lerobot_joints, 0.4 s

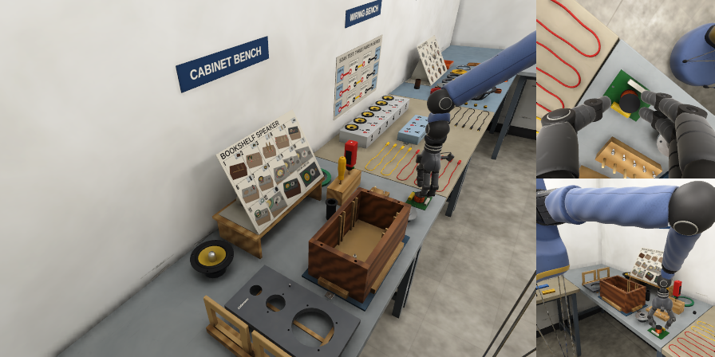R joints 112 91 -148 117 -57 -16 0, 409 -623 60, 1 0 -100, -36 93 0, 48, tips 0 -36 177, 15 34 178, -15 34 178. Torso joints 891. Base. Camera 437 629 890, 40 -73 -56, -90 -44 -6
{"j1.pos": 111.5, "j2.pos": 90.6, "j3.pos": -147.6, "j4.pos": 116.9, "j5.pos": -56.8, "j6.pos": -16.2, "j7.pos": 0.5, "grip.pos": 31, "thumb_x.pos": 0.0, "thumb_y.pos": -35.8, "thumb_z.pos": 176.6, "index_x.pos": 15.2, "index_y.pos": 34.3, "index_z.pos": 177.9, "middle_x.pos": -15.2, "middle_y.pos": 34.3, "middle_z.pos": 177.9, "t1.pos": 890.9, "forward.pos": 0.0, "left.pos": 0.0, "turn_left.pos": 0.0}

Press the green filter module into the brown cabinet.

{"j1.pos": 111.5, "j2.pos": 90.4, "j3.pos": -147.5, "j4.pos": 117.1, "j5.pos": -56.9, "j6.pos": -16.2, "j7.pos": 0.9, "grip.pos": 32, "thumb_x.pos": 0.0, "thumb_y.pos": -36.1, "thumb_z.pos": 176.7, "index_x.pos": 15.2, "index_y.pos": 34.6, "index_z.pos": 177.9, "middle_x.pos": -15.2, "middle_y.pos": 34.6, "middle_z.pos": 177.9, "t1.pos": 890.9, "forward.pos": 0.0, "left.pos": 0.0, "turn_left.pos": 0.0}
